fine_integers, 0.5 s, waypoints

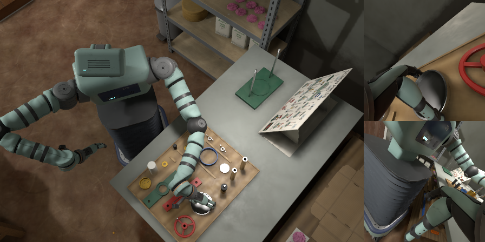R 311 -201 66, -27 0 -96, -25 97 7, 81, tips 13 -10 103, 18 89 104, 3 90 105. L 699 218 21, 0 0 -100, -53 -85 -1, 81, tips 13 14 101, 18 -93 101, 3 -92 104. Base. Camera 976 129 1447, -44 8 -89, 28 96 -6
31140,-20082,6569,3777,-28460,-577,8060,1260,-1034,10330,1783,8898,10428,339,8962,10529,69895,21832,2132,-30127,8729,-23,8060,1318,1370,10105,1797,-9302,10129,310,-9240,10402,0,0,0

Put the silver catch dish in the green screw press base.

31159,-20065,6571,3777,-28461,-571,8060,1258,-1031,10331,1785,8896,10429,337,8960,10529,69001,22148,7292,-30094,8866,-7,7881,1309,-459,10452,1697,-8202,10529,332,-8249,10515,4,-22,-5
